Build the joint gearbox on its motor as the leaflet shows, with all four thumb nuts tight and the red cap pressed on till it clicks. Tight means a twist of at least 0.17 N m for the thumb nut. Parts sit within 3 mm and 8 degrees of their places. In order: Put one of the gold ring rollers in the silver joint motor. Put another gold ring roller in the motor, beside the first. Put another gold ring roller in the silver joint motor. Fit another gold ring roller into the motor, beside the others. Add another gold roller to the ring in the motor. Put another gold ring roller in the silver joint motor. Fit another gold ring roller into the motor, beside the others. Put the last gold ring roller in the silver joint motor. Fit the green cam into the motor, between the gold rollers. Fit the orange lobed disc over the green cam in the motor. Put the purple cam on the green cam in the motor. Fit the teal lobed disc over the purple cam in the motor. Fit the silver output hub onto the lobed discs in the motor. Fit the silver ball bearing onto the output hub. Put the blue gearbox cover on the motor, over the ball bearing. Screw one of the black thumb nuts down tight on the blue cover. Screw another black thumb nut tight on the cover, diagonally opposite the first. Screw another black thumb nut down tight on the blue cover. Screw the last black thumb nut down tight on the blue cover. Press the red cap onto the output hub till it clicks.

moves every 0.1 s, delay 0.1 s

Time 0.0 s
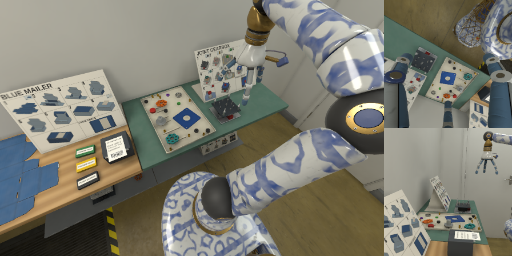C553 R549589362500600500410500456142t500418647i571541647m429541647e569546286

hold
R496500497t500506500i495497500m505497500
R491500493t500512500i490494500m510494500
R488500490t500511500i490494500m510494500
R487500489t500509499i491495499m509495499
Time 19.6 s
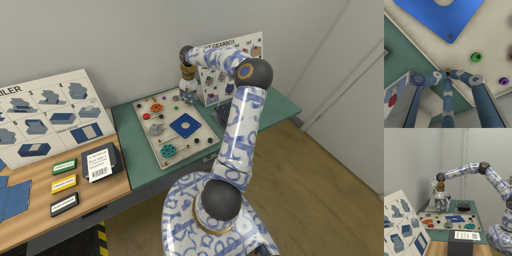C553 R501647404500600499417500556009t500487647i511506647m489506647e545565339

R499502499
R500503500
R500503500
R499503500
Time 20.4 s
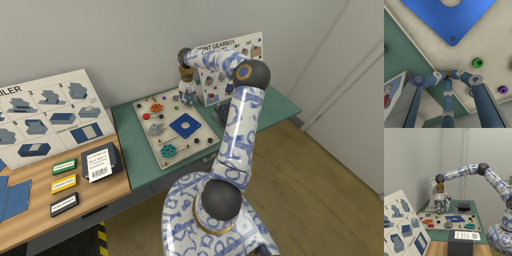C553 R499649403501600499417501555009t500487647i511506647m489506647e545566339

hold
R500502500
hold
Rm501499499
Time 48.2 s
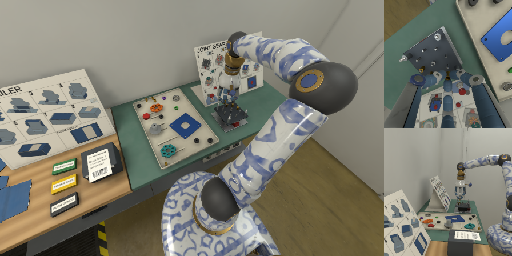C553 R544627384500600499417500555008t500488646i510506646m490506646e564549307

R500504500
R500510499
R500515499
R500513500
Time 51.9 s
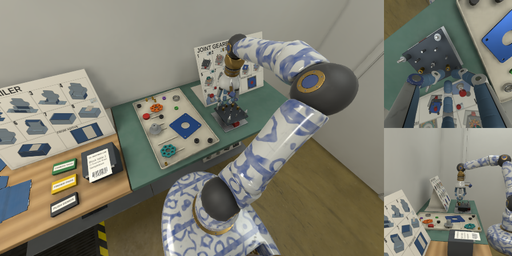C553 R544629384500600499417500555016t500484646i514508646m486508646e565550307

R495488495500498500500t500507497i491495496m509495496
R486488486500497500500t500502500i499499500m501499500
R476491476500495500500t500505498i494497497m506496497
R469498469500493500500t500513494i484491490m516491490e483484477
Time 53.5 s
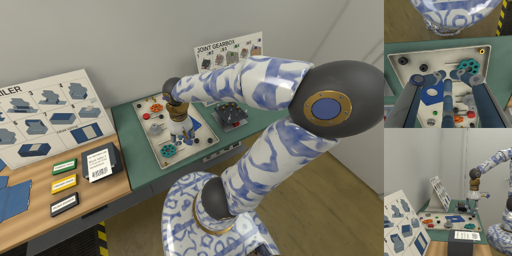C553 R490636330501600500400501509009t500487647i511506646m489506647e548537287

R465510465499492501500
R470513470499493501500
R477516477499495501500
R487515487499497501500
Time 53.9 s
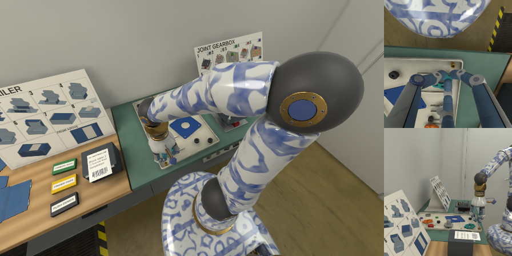C553 R478642317501600500400501499009t500487647i511506646m489506647e537534286

R494511494500498502500
R498506498
hold
hold
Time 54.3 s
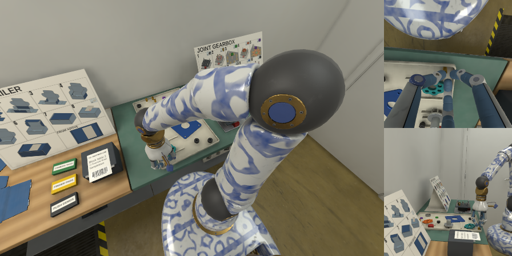C553 R476645316500600500400500497009t500487647i511506646m489506647e534534286

hold
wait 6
R499500499
hold
R500500500
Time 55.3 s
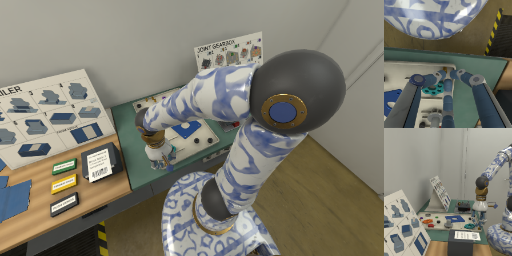C553 R476645316499600500400499497009t500487647i511506646m489506647e534534286

hold
R501500500500499500500
R504502501500495500500
R506505501500492500500
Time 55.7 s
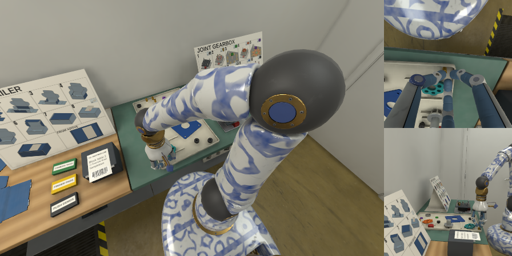C553 R476645316499600500400499496009t500487647i511506646m489506647e534534286

R504504501500494500500
R501503500
R501503500
R500503500
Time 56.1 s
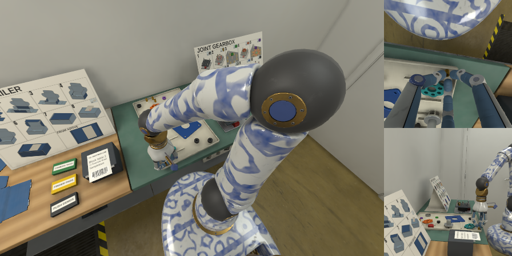C553 R478647316499600500401499489009t500487647i511506646m489506647e534534286

R500504500
R500504501
R498502504
R496501506
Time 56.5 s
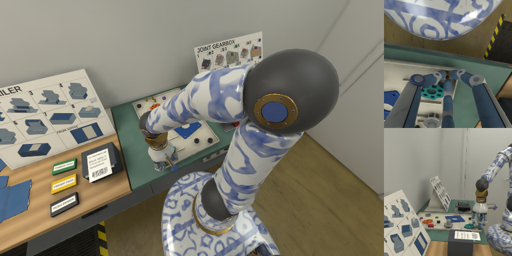C553 R478648316499600500401499489010t500487647i511506646m489506647e531533286

R497503504
R499504501
R501503501
hold
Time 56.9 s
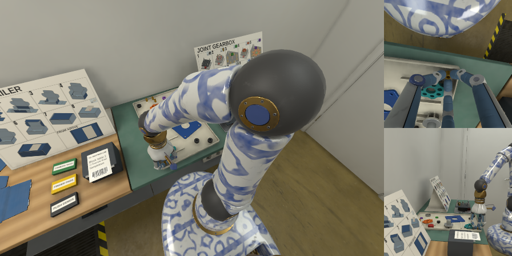C553 R477650318500600500401500489010t500487647i512507647m489506647e528533285

hold
Ri499500500
Rt500503500m503498500
Rt500505500m505497500
Rt500501499i498499499m502499499
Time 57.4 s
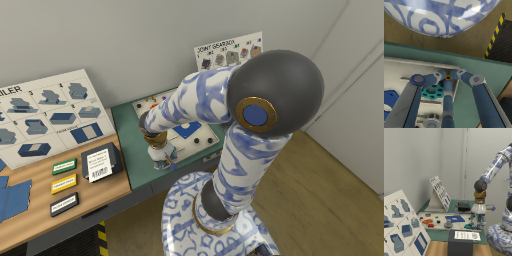C553 R477650318499600500401499489009t500488647i512507647m490506648e528533285

Rt500503498i493496497m506497496
Rt500504497i493496496
hold
R500499500i495497497m505497497
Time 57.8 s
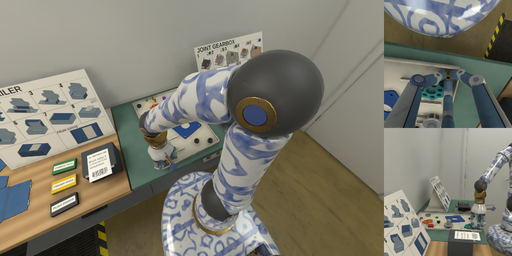C553 R477650318499600500401499489008t500488646i511506646m490506647e528533285

R500494499t500503499i496498498m504497498
R500487500m504498498e517502507
R503477503500502499500e528504509
R508470507500505499500
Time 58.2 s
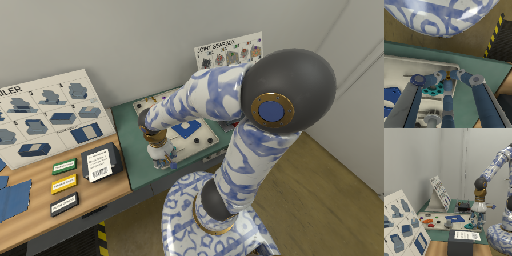C553 R477646318500600500401499489008t500488647i511506646m490506647e532533286

R519474516500510500500
R529482525499514500500t500504498i495497498m505497497
R534489530499516499500
R536492531500518499500
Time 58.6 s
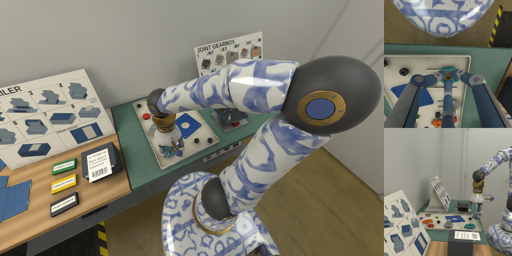C553 R488635328499600499400499509008t500488646i511506647m490506646e548537287

R535493530501518499500e512503494
R534493529501518499500e508502495
R532494528500518499500e501500495
R531494527500518499500e496498496
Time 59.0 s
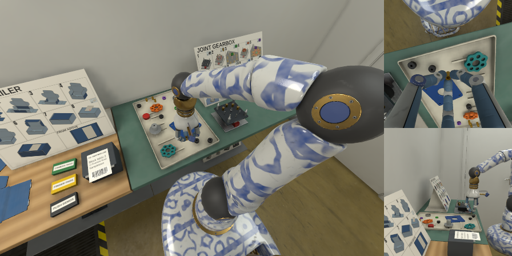C553 R501633339499600499405499532008t500488646i511506647m490506646e552538285

R531493527501519499500e494497497
R531493527501519499500e492497499
R531494527501518499500e489497502
R531494528501518499500e488497505
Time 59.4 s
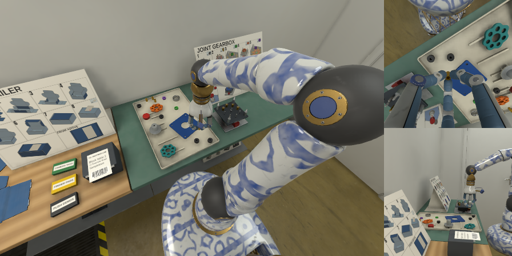C553 R516630352499600499419500559008t500488646i511506647m490506646e550537284

R532493529500518499500e489498509
R533493530500518499500e496501513
R536492532501518499500e506505517
R537492532501517499500
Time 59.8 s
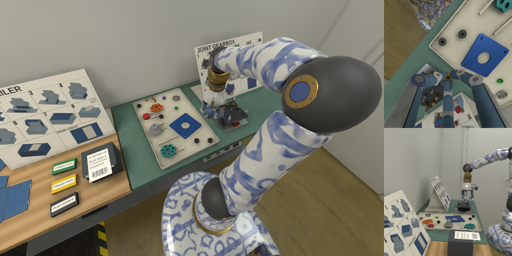C553 R531627365499600499439501579008t500488646i511506647m490506646e550538291

R533495529501514499500
R528498525501511499500
R520501517501508499500
R512504510501505499500
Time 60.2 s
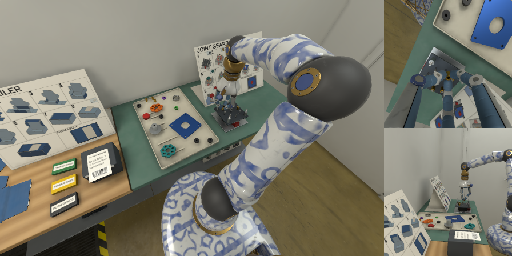C553 R543626375499600499453501588008t500488646i511506647m490506646e556542298

R505503505
hold
hold
hold
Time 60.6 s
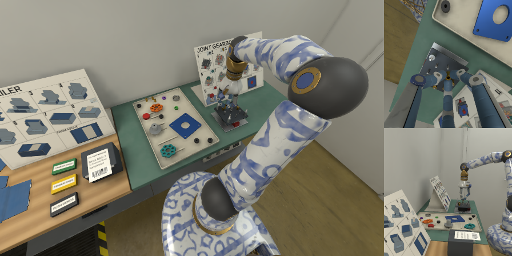C553 R545627376500600499455501589008t500488646i511506647m490506646e557543299

hold
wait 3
R501501500500505500500
R501502500500509500500
R500503500500507500500
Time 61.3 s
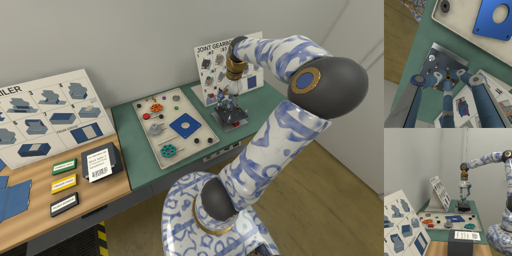C553 R545627376500600499458501591008t500488646i511506647m490506646e557542299

R500503500
R500508500
R500513500i494497497m504497498
R500512500
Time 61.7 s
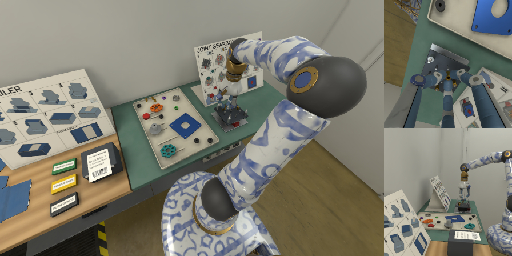C553 R545630376500600499463501593008t500488646i511506647m490506646e558543300

R500509500
R500508499
R500508500t500503499i496497498m503498499
R500508500
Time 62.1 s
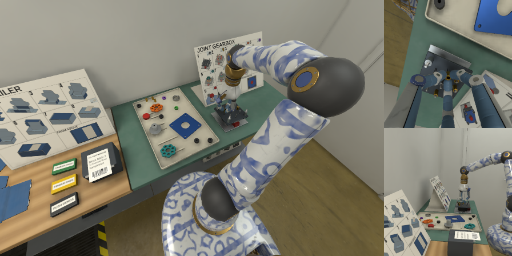C553 R545634376500600499463501593008t500488646i511506647m490506647e559544301

R500508500t500503498m503498498
R500507500
R500505500
hold
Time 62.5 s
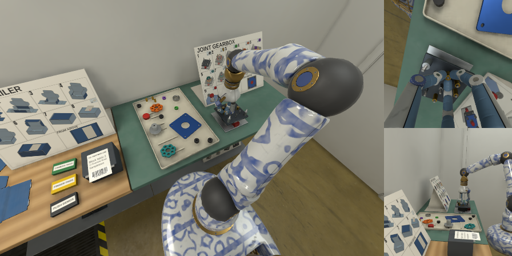C553 R545638376500600499463501593008t500488646i511506647m490506647e560545302

hold
hold
Rt500501499i498499499m502499499
Rt500500501i499500500m501500500
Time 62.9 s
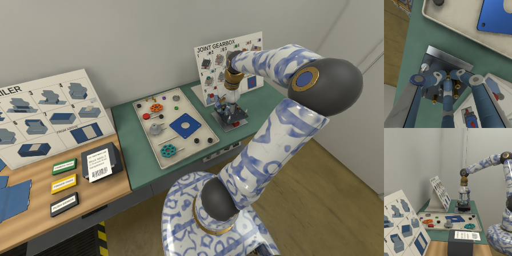C553 R545638376500600499463501593008t500488646i511506647m490506646e560545302

Rt500499500i501500500m499500500
Rt500498500i502501500m498501500
Ri502501500m498501500
Rt500498500
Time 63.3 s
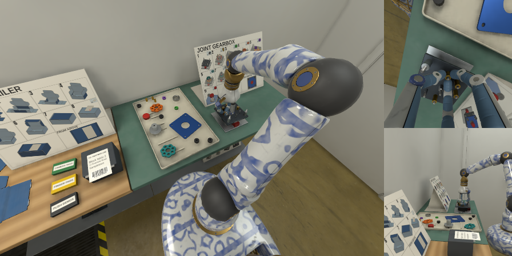C553 R545638376500600499463501593012t500486646i512507647m488507647e560545302

Ri502501500m498501500
hold
R500497500
R500493500
R500488500e494496496
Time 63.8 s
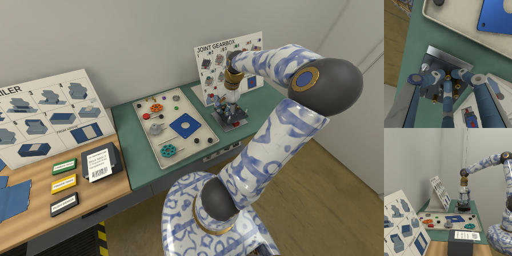C553 R545637376500600499463501593016t500485646i514508647m486508647e559545302

R500484500t500499500e493495495
R500483500e495496495
R500483500e496496495
R500487500e497497497
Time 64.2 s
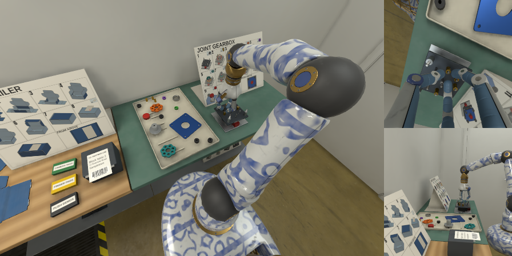C553 R545632376500600499463501593016t500484646i514508647m486508647e557543300

Re499499499
hold
hold
R500499500
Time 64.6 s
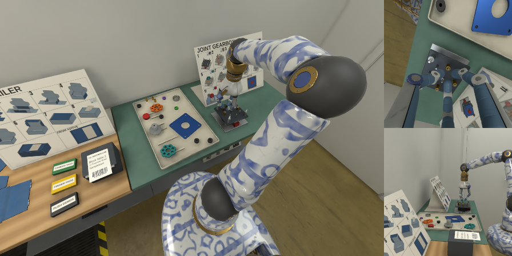C553 R545628376500600499463501593017t500484646i514508647m486508647e556542299

hold
hold
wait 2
R496495501500499501500i499499500m501500500
R490490504500498501500t500507497i490494495m510495495
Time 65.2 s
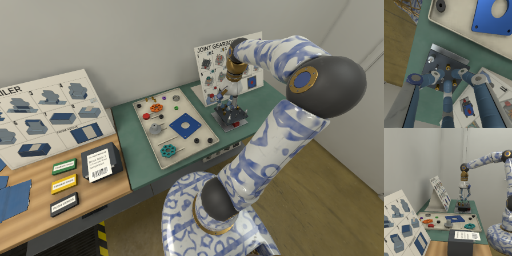C553 R545628376500600499463501593017t500484646i514508647m486508647e556542299

R478488509500495500500t500502500i498499500m502499500
R466489513500493500500t500505498i493496497m506496497
R457495516500491500500t500512494i485491490m515491490
R453502518500490500500t500501500i499500500m501500500
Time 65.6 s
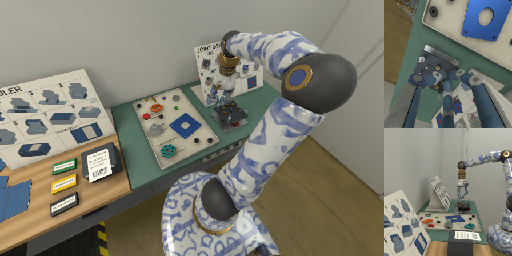C553 R534623381500600499455501590003t500489645i508504644m492504644e554544306

R451507519500489500500t500505498i492496496m508496496
R452510518500488500500t500496503i505504504m495504504
R452511518501487501500i505503503e485515532
R452512519501487501500e481516532
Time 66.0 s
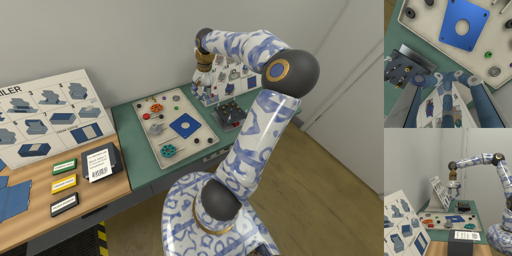C553 R512627389501600498440502580003t500489645i508504645m492504645e550550321

R452512518501486500500
R452511518501486500500
R452511518501487501500
R452511519501487501500
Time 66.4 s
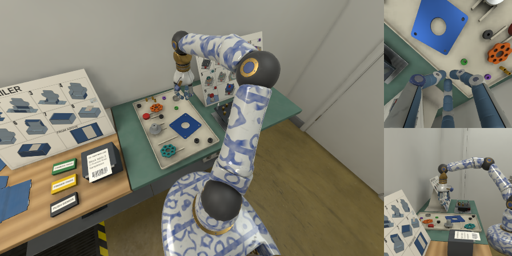C553 R491632397501600498425502566009t500487647i511506647m489506647e539560336

R452512519501487501500
R453512519501488501500
R453511518501489500500
R454511518501490500500
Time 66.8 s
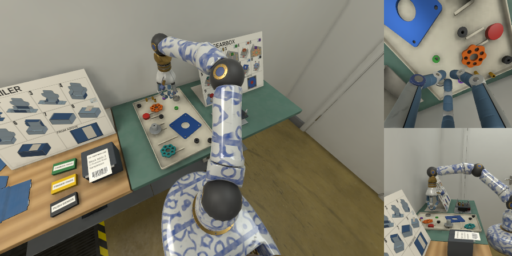C553 R473637404501600498415502553010t500487647i511506647m489506647e527569345

R462514515501491501500e464530513
R472516512502493501500e474526510
R484514508e484516505
R492511504501498500500
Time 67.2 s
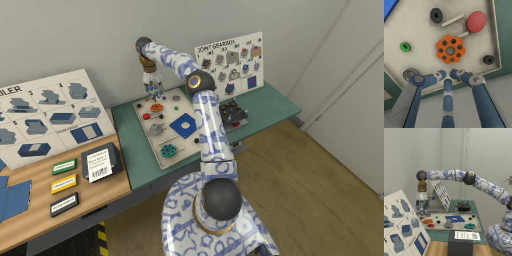C553 R455644410501600498409502541010t500487647i511506647m489506647e509584351

R498506502
hold
hold
hold
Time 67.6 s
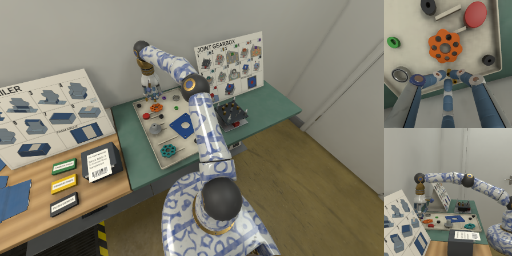C553 R454646411501600499408502539010t500487647i511506647m489506647e508585352

hold
hold
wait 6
R499501501500505500500
R498502501500510500500
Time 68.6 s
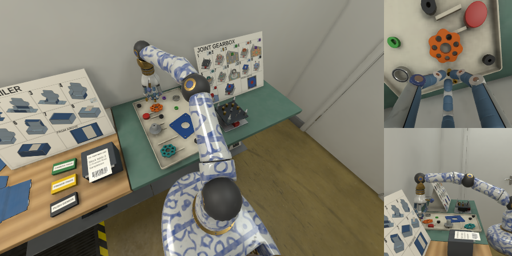C553 R454646412501600499409501542010t500487647i511506647m489506647e508585352

R497503501500511500500
R498504502500510500500
R499503501500507500500
R499502500
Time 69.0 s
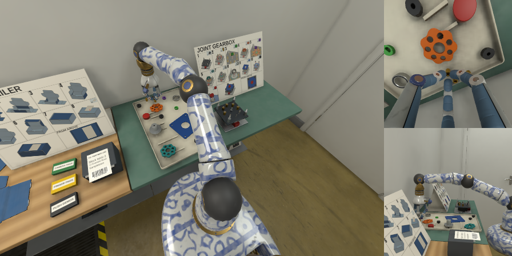C553 R453648412501600499416502554010t500487647i511506647m489506647e506586352

R500502500
R500503500
R500503500
R500503500
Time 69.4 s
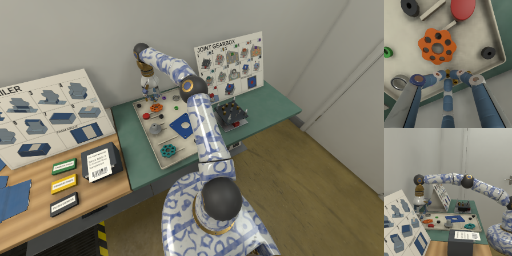C553 R452649412501600499416502555010t500487647i511506647m489506647e506586352

R501502503
R502501505
R501502503
R500504501
